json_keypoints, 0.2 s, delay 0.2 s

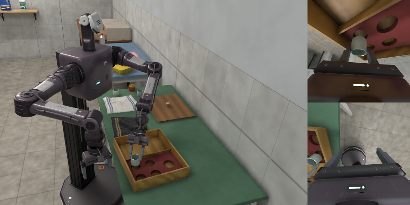R 416 -422 159, 0 0 -100, -50 -86 0, 110. L 479 -180 93, 13 -51 -85, 97 25 -1, 48. Base. Camera 1031 -1114 1027, -39 79 -48, 89 46 5
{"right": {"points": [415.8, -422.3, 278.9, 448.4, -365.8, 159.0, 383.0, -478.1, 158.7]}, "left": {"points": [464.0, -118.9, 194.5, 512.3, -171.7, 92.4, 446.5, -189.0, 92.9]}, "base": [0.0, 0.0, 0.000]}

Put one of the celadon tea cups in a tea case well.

{"right": {"points": [416.4, -422.4, 278.6, 448.9, -365.8, 158.7, 383.5, -478.2, 158.5]}, "left": {"points": [466.7, -120.2, 159.5, 511.4, -174.2, 57.6, 453.2, -189.6, 57.9]}, "base": [0.0, -0.1, 0.000]}
